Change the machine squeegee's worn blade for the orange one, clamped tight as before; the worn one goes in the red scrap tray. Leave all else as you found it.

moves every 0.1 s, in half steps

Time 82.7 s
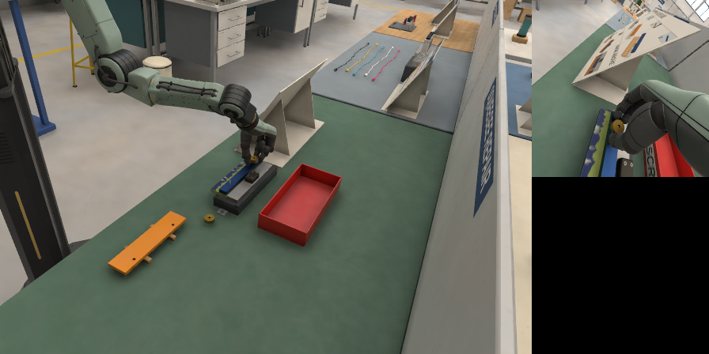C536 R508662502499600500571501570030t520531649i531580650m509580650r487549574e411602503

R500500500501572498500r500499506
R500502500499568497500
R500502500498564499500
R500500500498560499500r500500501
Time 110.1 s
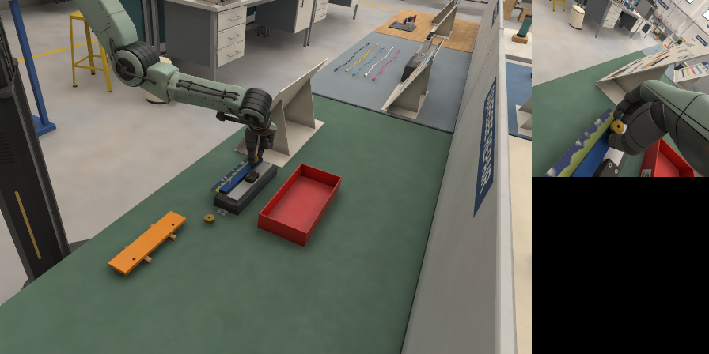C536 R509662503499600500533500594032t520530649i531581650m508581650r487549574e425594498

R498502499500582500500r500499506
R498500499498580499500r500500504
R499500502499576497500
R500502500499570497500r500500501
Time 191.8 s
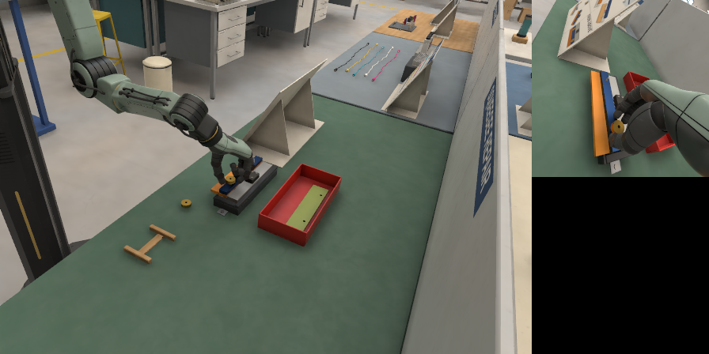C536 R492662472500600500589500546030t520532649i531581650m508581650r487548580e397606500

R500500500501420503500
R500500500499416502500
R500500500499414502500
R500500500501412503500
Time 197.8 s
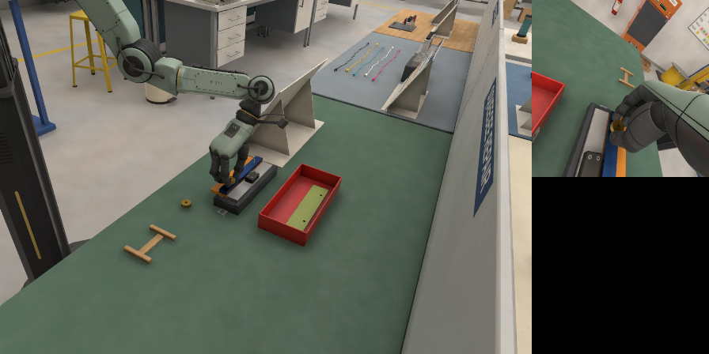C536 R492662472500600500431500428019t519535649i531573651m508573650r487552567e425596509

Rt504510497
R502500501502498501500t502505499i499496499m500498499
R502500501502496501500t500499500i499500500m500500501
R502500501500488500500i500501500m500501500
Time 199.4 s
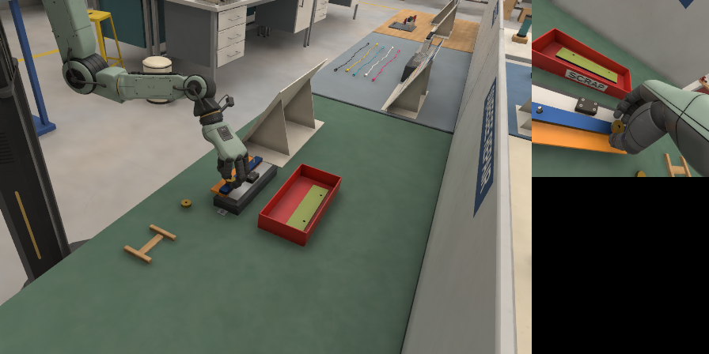C536 R492662472500600500572500431030t519531649i531581650m508581650r487548579e385609512

R498502499501446498500
R498500499501448498500
R500500500500448500500
R500502500502448501500
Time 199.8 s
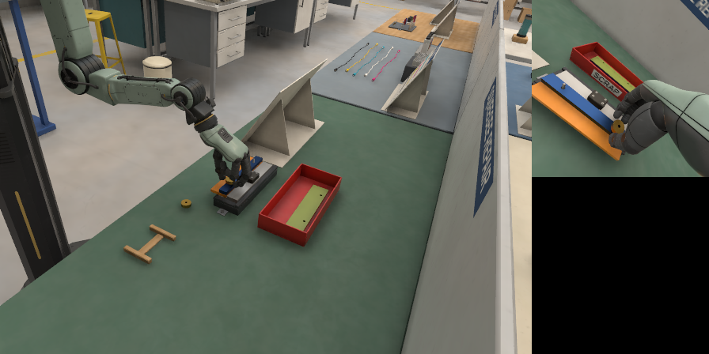C536 R492662472500600499594500465030t519531649i531581650m508581650r487548580e383610512

R500500500503446499500
R501498498501444498500
R500500500500444500500
R500502500502442501500
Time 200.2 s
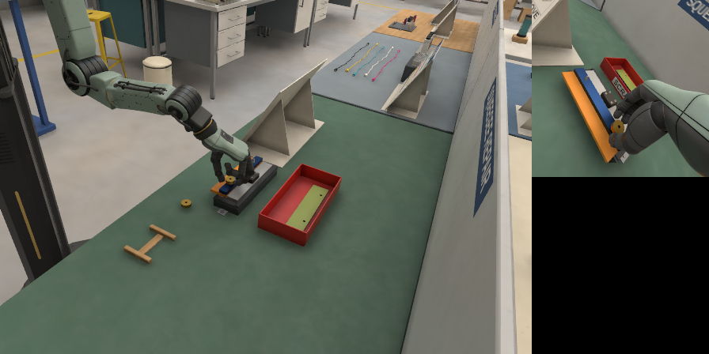C536 R492662472500600499600500508030t519531649i531581650m508581650r487548580e387609508

R500502500502438501500
R501500498502434501500
R501500498501428503500
R498500499499424502500
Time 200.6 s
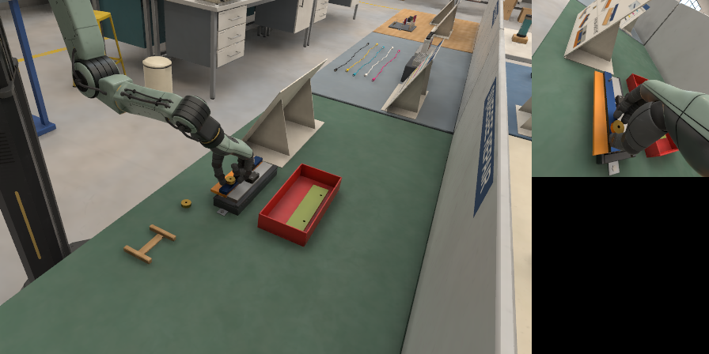C536 R492662472500600499582500558030t519531649i531581650m508581650r487548580e397606499

R498500499502420501500
R500500500501414503500
R500498500501412503500
R500500500501412503500
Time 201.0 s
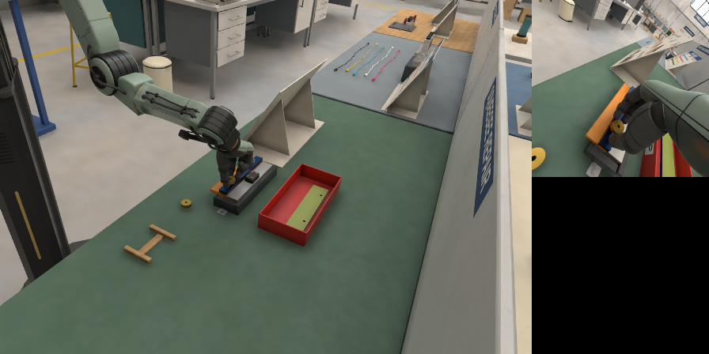C536 R492662472501600500529500596030t519531649i531581650m508581650r487548580e414598489

R500500500501414503500
R499498502498414504500
R499496502498412504500
R499498502498414504500
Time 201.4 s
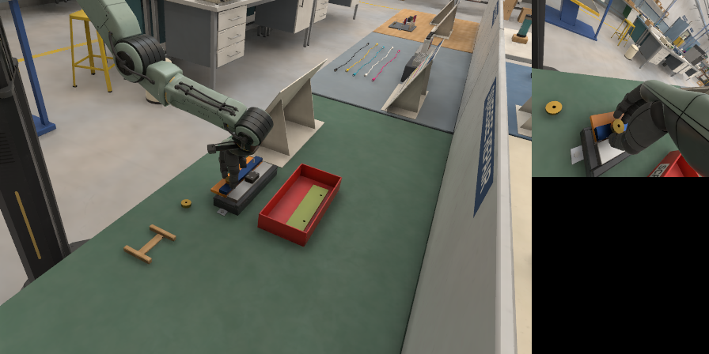C536 R492662472501600500471500596030t519531649i531581650m508581650r487548580e432585483

R499498502498422504500
R499498502499440502500
R498496499499460502500
R497498501498482504500
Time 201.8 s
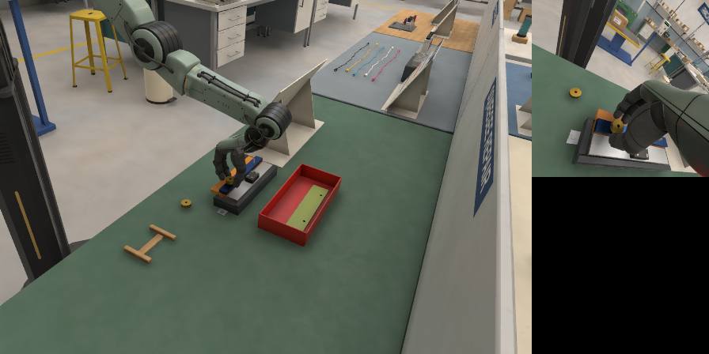C536 R492662472501600501431500572030t519531649i531581650m508581650r487548580e442577485

hold
hold
hold
Rt500503500i500497500m500497500
R498500499t500506500i500494500m500494500
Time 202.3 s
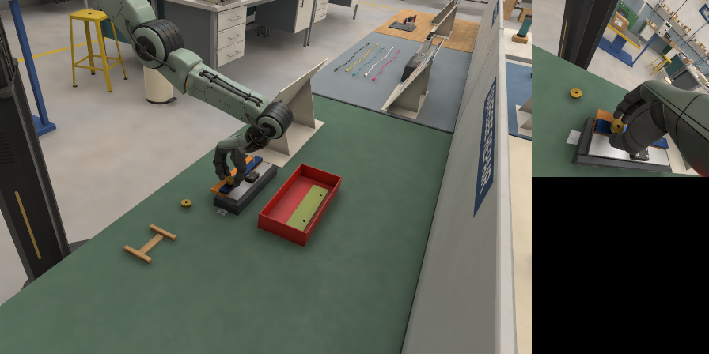C536 R492662472500600500430500571028t519533649i531579650m508579650r487548580e443576485

R498500499500502500500i500494500
R500500500500504500500t500501500i500494500m500494500
R500500500500506500500i500494500m500494500
R500500500500510500500t501503499i500498499m500499499
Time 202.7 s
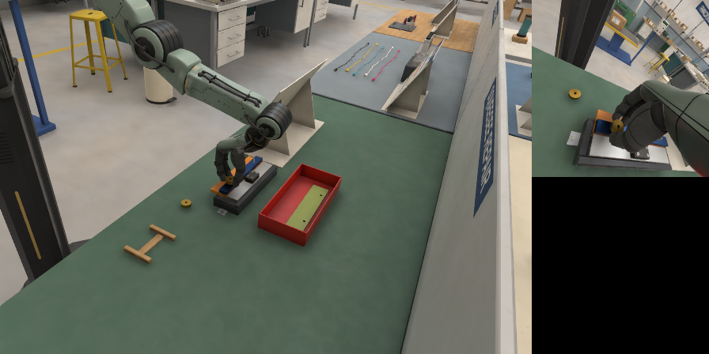C536 R492662472500600500432500573021t519534649i531574651m508574651r487548580e443576485

R500500500500520500500t501508498i499497498m500498498r500500499
R501500498500534500500t502513497i499497498m500497498r500500496
R500500500500556500500t502513497i499495499m500495498
R497500501501576498500r500500496
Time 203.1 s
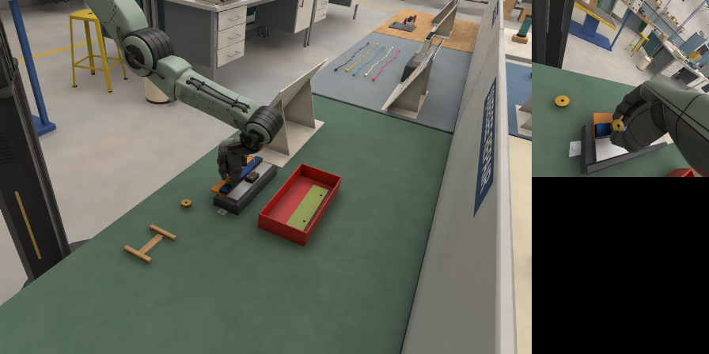C536 R492662472499600500462500592019t519536649i531575650m508574650r487549576e437581483

R497500501501584498500i499494498r500500497
R497500501500584500500r500500497
R499500502500586500500r500500497
R500500500499588497500r500501497
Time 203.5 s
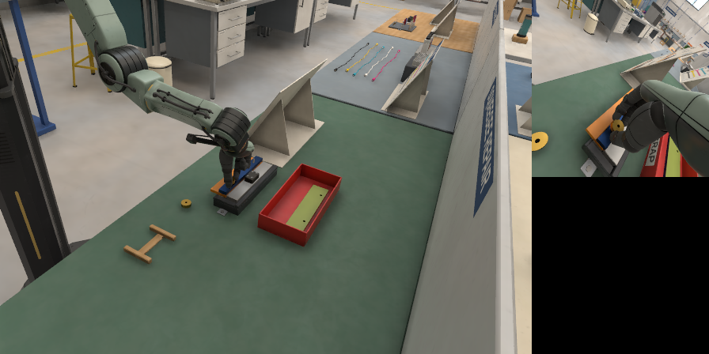C536 R492662472499600500527501596019t519536649i531574650m508574650r487549572e420594486

R499500502499588497500
R499500502501586498500r500501497
R499500502501584498500
R499500502499580497500
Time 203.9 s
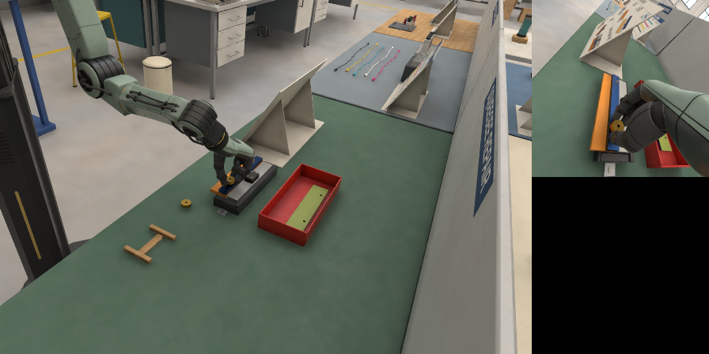C536 R492662471499600501580500560019t519536649i531574650m508574650r487550569e402604496

R499500502498576499500r500501498
R501500503498572499500
R501500503498566499500
R501498503498562499500
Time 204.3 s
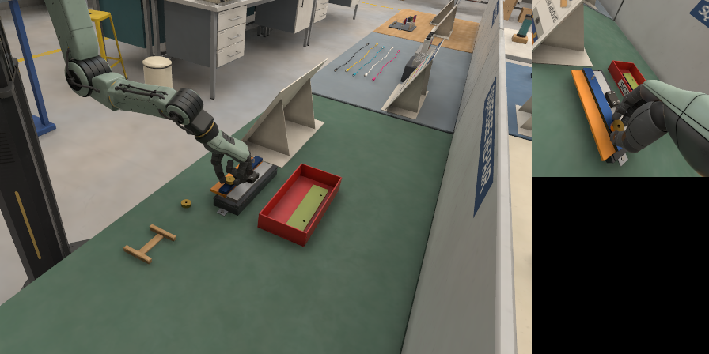C536 R492662471499600501600501510019t518536649i531574650m508574650r487551568e390608506

R501500503498558499500
R501500503498554499500
R501500503498554499500
R501500503498554499500
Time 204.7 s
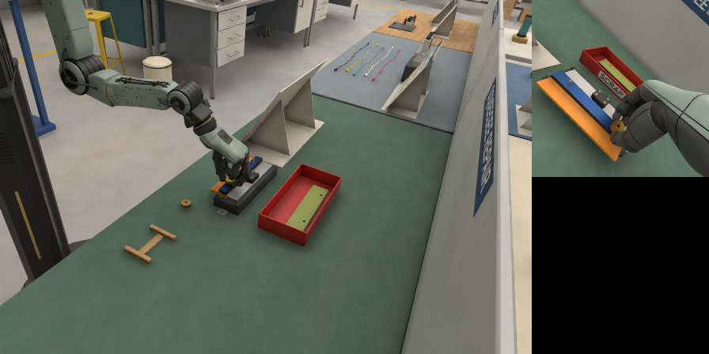C536 R492662472500600501594501467019t518536649i531574650m508574650r487551568e384610511

R501498503498552499500
R502498501497552501500
R502500501497552501500
R501500503497554501500
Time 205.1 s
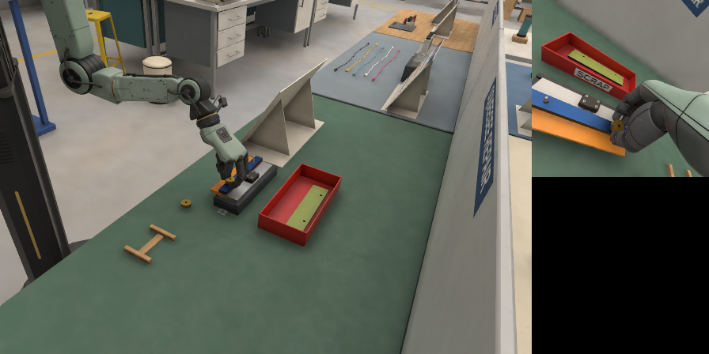C536 R492662472500600501573500432019t518536649i531574650m508574650r487551568e383610512

R502498501497556501500
R504500502499558502500
R504500502499562502500t504511498r500501500
R502500501499568502500
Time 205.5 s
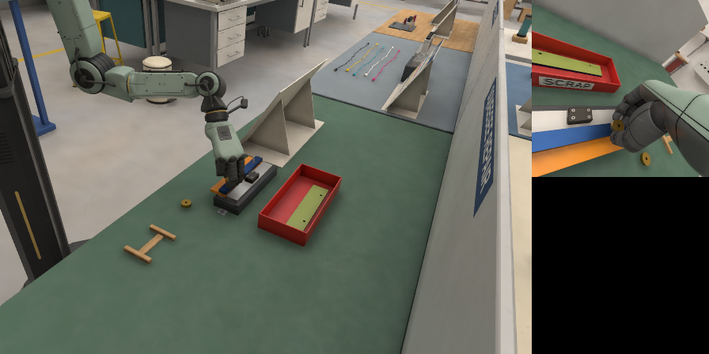C536 R492662472501600501534500406019t519536649i531574650m508574650r487551567e390609512

R502500501499572502500
R504500502499578502500
R504500500499582502500
R504500500501584503500
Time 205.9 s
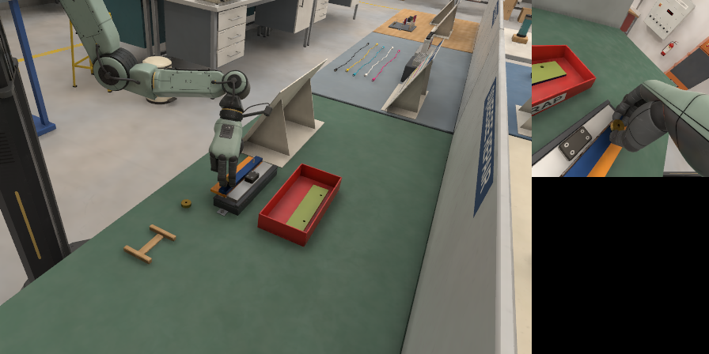C536 R492662472502600500474501403019t519536649i531574650m508574650r487552568e407604512

R503498499501584503500
R503498499500570504500
R503498499500550504500
R502498501499530502500
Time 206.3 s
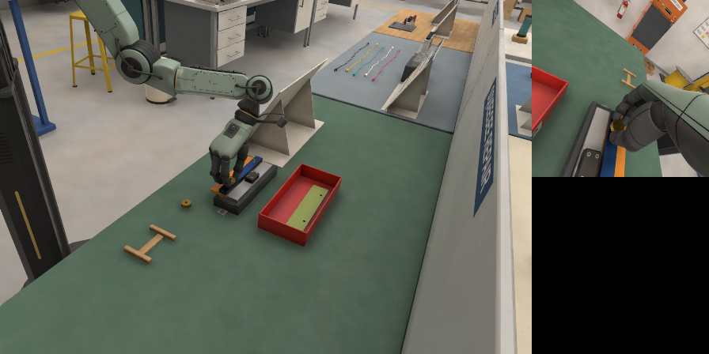C536 R492662472500600500433500426019t520536649i531574650m508574650r487552568e423597509

hold
hold
hold
hold
Rt501508498i499496499m500496499
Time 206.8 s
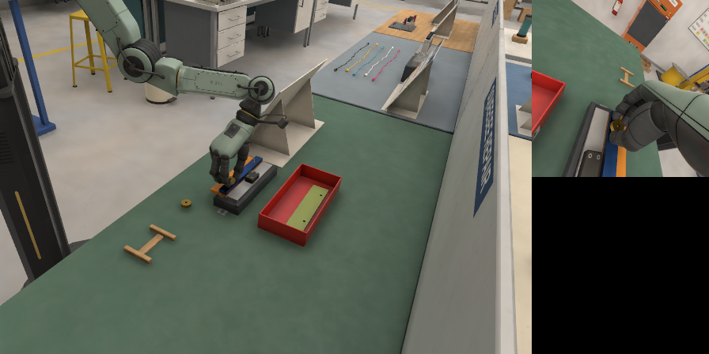C536 R492662472500600500431500428019t520536649i531575650m508574650r487552568e425596509

R501500498500494500500t500502500i500499500m500499500
R501500498500482500500t500499500i500501500m500501500
R500500500500466500500
R500500500500444500500t500499500i500501500m500501500
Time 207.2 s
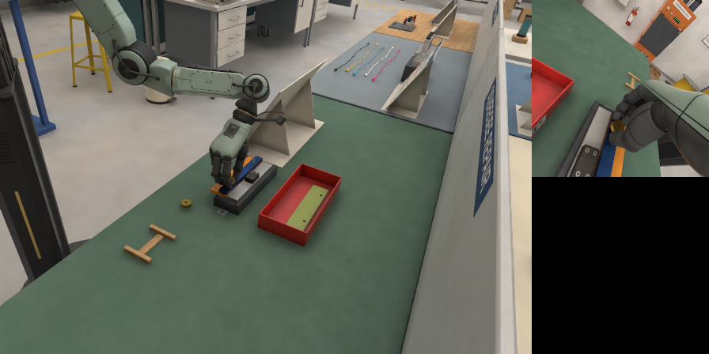C536 R492662472500600500447500415022t520534649i532576650m508576650r487552568e421598510

R500500500500424500500i500501500m500501500
R499500502500416500500t500497500i500503500m500503500
R497500501499416497500t500496499i500504500m500505499r500498504
R498500499499420497500t500497499m500505499r500497507
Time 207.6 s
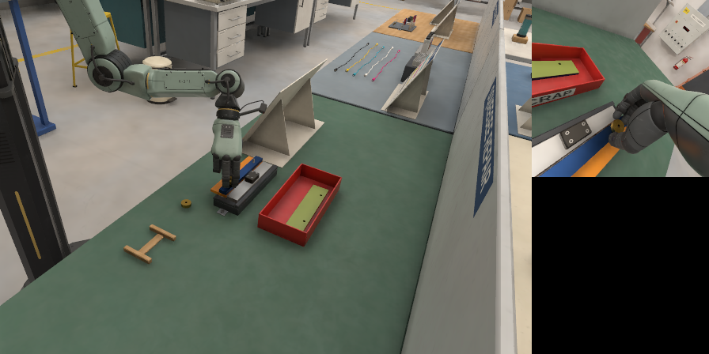C536 R492662472500600500508500400029t520531649i532579650m508580650r487550569e403606512

R498502499500424500500i499502500m500503500r500497508
R500502500501428498500t500501500m500501500r500499507
R500502500499434497500t500501500m500499500r500500505
R500500500499438497500
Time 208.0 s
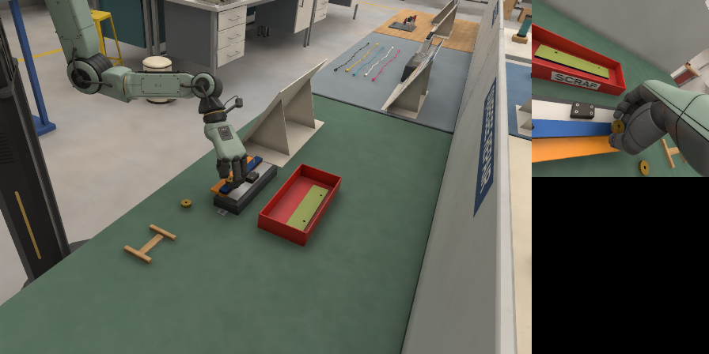C536 R492662472499600500558500419030t520531649i531580650m508581650r487549578e388609512

R500500500501442498500r500500502
R500500500501444498500
R498502499501446498500
R500502500503448499500
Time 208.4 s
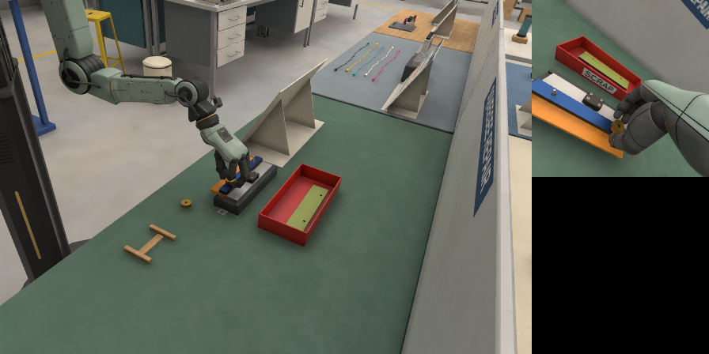C536 R492662472499600499587500451030t520531649i531580650m508581650r487548579e383610512

R500500500503448499500
R500500500501448498500
R500500500500448500500
R501500498502446501500
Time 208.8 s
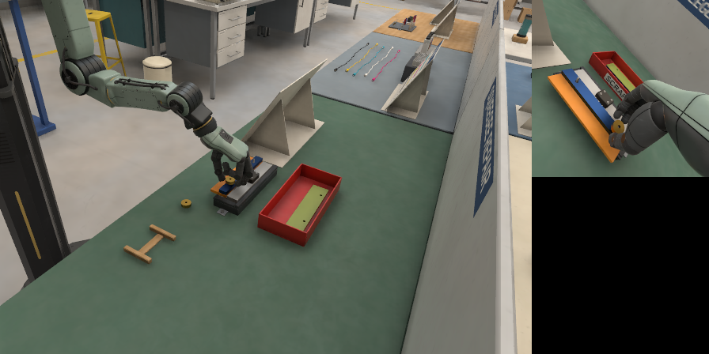C536 R492662472500600499599500490030t520531649i531580650m508581650r487548579e384609510

R500500500502444501500
R500500500502438501500
R498502499502434501500
R501500498502432501500
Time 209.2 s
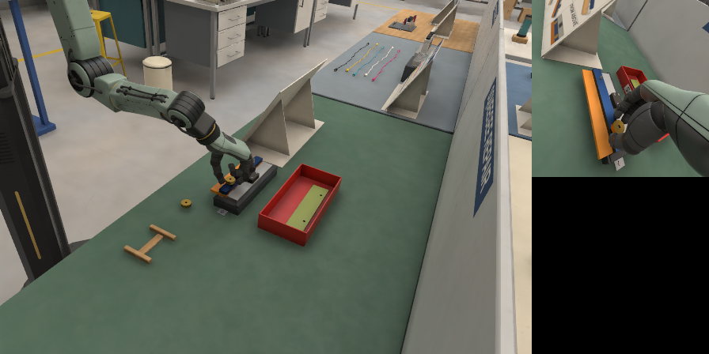C536 R492662472500600499593500538030t520531649i531580650m508581650r487548579e392608504

R500500500502428501500
R500500500502422501500
R500500500501416503500
R500500500501414503500
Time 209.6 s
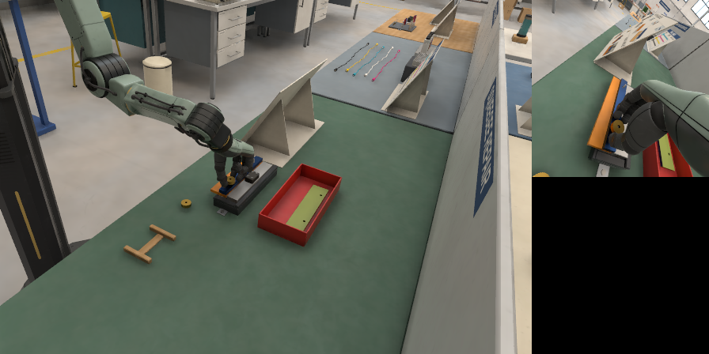C536 R492662472501600499554500584030t520531649i531580650m508581650r487548579e406602493

R500500500501412503500
R500498500501412503500
R500498500501414503500
R499498502499414502500
